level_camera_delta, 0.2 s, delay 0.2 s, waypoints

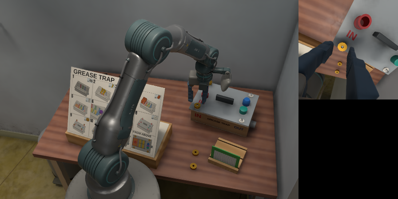R 172 1021 975, 1 100 0, 98 0 -19, 38. Base. Camera 1197, -4 72 69, 100 6 0

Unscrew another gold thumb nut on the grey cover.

R499526500500499500496 B501500500
